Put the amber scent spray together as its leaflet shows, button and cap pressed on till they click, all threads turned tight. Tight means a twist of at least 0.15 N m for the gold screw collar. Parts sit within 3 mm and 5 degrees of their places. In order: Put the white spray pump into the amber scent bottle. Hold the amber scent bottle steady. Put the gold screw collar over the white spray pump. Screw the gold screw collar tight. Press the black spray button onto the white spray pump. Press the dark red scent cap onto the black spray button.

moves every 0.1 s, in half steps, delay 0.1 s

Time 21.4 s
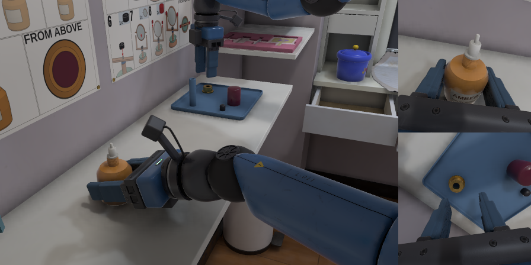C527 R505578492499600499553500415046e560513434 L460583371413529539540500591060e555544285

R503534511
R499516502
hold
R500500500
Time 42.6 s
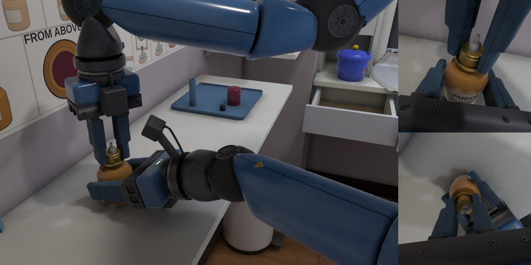C527 R465572370500600499589501545026e544520378 L460583371413529539541500591060e555544285

R500500500501612498500
R502500501500614500500
R502500501500614500500
R500500500501614498500
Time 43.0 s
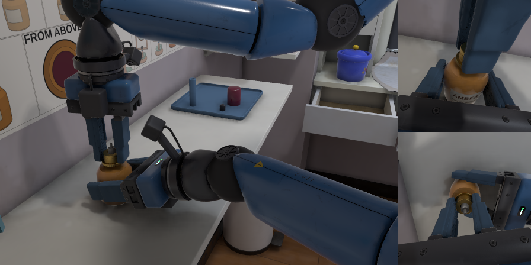C527 R465572370499600500593501462026e544520378 L460583371413529539541500591060e555544285

R500500500501614498500
R500500500500616500500
R500500500500616500500
R500500500500614500500
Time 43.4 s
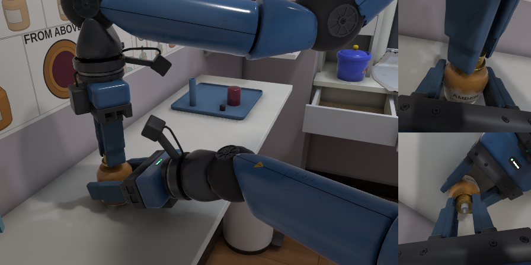C527 R465572370500600500529500404026e544519377 L460583371413529539541500591060e555544286

R500500500500614500500
R500500500500614500500
R500500500500614500500
R500500500500616500500
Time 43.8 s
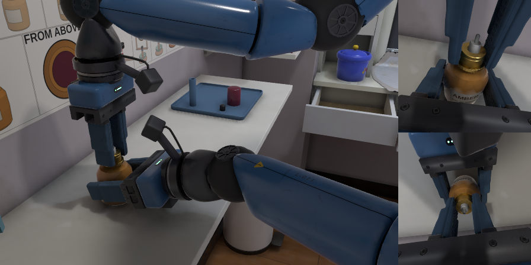C527 R465572370500600500445500417026e544519377 L460583371413529539541500591060e555544286

R502500501500616500500
R502500501500614500500
R502500501500614500500
R500500500500614500500
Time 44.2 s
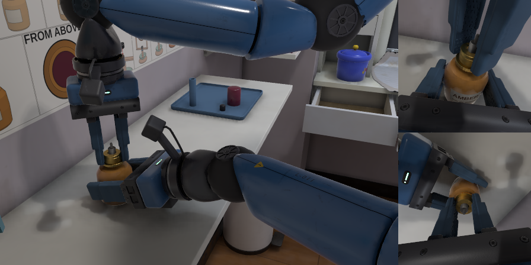C527 R465572370500600500400500491026e544519377 L460583371413529539541500591060e555544285

R500500500500614500500
R502500501500612500500
R502500501500602500500 L501500498500500500500
R500500500500588500500
